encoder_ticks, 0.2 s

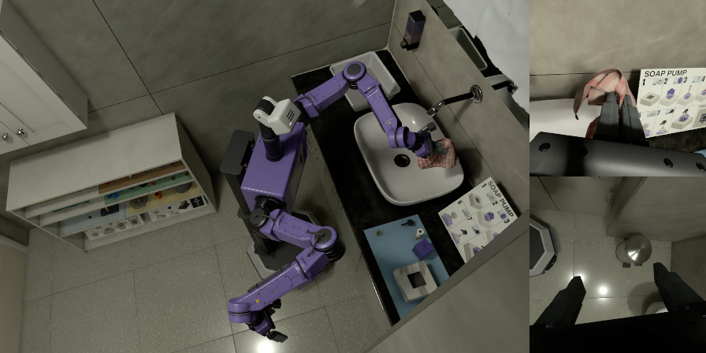R joints 117 9 -103 126 -142 125 135, 192 -570 321, 43 1 -90, 65 -70 30, 94. L joints 112 46 74 105 -110 -85 -72, 662 215 370, 84 22 -50, 25 -97 0, 7. Torso joints 798. Base. Camera 394 -696 1705, -25 43 -87, 95 27 -14
3374,2148,878,3476,429,3469,3589,94,3325,2567,2886,3243,794,1079,1233,7,798,0,0,2048

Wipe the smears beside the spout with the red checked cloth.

3374,2148,878,3476,428,3469,3588,94,3325,2567,2886,3243,794,1080,1233,6,798,0,0,2048
